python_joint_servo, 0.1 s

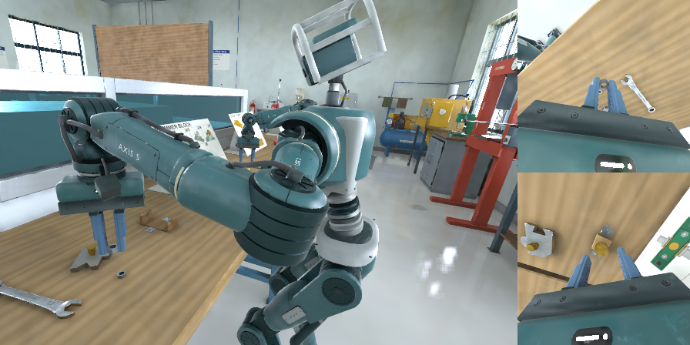R joints 111 57 -118 101 -81 78 -93, 463 -303 79, 1 0 -100, 72 69 0, 49. L joints 94 109 -79 111 93 -104 -38, 259 538 152, -2 1 -100, 65 76 0, 16. Torso joints 355. Base. Camera -109 756 412, 41 -86 -31, -89 -44 6
right.servo_j([1.938, 0.991, -2.064, 1.763, -1.410, 1.353, -1.632])
right.gripper.move(0.049)
left.servo_j([1.634, 1.895, -1.386, 1.932, 1.631, -1.822, -0.670])
left.gripper.move(0.016)
torso.move(0.355)
base.move(0.000, 0.000, 0.000)

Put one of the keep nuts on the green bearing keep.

left.servo_j([1.614, 1.826, -1.366, 2.057, 1.678, -1.808, -0.295])
left.gripper.move(0.001)
